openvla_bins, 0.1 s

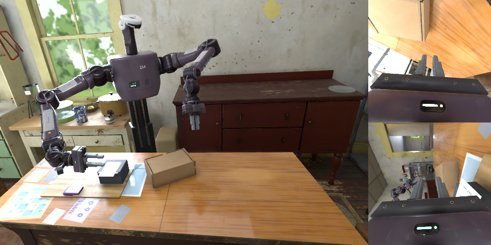R -375 173 1018, 100 6 1, -6 93 36, 30. L 58 26 1156, 9 99 -8, 93 -6 37, 14. Base. Camera 743, -7 -90 -42

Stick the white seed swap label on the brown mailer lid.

112 131 126 132 138 122 69 130 126 124 129 132 116 32 128 128 128
